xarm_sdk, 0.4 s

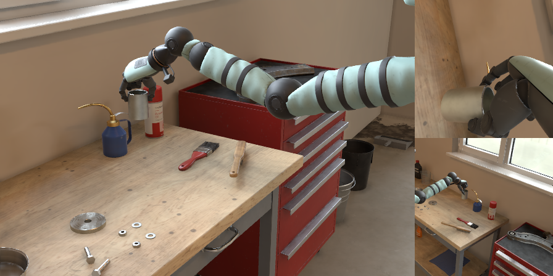R 786 234 226, 44 -26 -86, 62 78 8, 33, tips 15 14 124, 23 78 125, 5 45 63, -12 43 55, -28 40 51. Base. Camera -502 990 677, 73 -57 -37, -62 -79 -1
arm.set_servo_cartesian([785.8, 234.3, 225.9, 174.6, 30.6, 139.1])
arm.set_gripper_position(290)
arm.move_thumb(15.1, 13.9, 124.5)
arm.move_index(23.3, 78.4, 125.4)
arm.move_middle(5.0, 44.8, 63.2)
arm.move_ring(-11.8, 43.4, 55.5)
arm.move_little(-27.7, 40.1, 50.6)
base.move(0.0, 0.0, 0.0)

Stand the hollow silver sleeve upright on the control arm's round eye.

arm.set_servo_cartesian([789.1, 219.5, 233.2, 175.0, 30.7, 138.3])
arm.set_gripper_position(155)
arm.move_thumb(20.4, 54.2, 112.3)
arm.move_index(20.4, 38.7, 111.5)
arm.move_ring(-11.6, 43.5, 55.4)
arm.move_little(-27.3, 39.4, 51.3)
base.move(0.0, -0.2, 0.0)
